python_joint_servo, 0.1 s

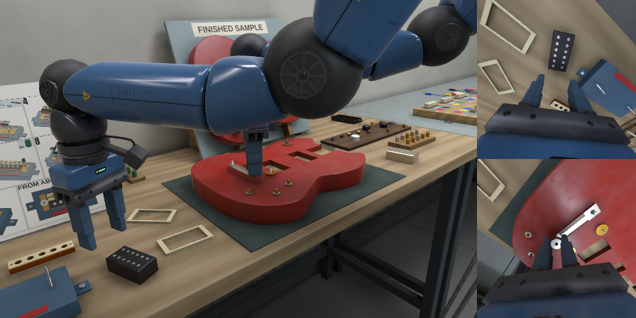R joints -38 29 65 0 -94 169, 498 106 80, 0 0 -100, 75 -66 0, 20. L joints 24 24 68 0 -93 -9, 541 416 60, 0 0 -100, -24 97 0, 48. Torso joints 805. Base. Camera 58 587 340, 67 -66 -35, -72 -70 -5
right.servo_j([-0.656, 0.508, 1.129, 0.001, -1.640, 2.944])
right.gripper.move(0.020)
left.servo_j([0.411, 0.427, 1.195, 0.001, -1.624, -0.166])
left.gripper.move(0.048)
torso.move(0.805)
base.move(0.000, 0.000, 0.000)

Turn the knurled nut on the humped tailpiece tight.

right.servo_j([-0.656, 0.508, 1.127, 0.001, -1.639, 2.950])
right.gripper.move(0.030)
left.servo_j([0.411, 0.428, 1.194, 0.001, -1.623, -0.165])
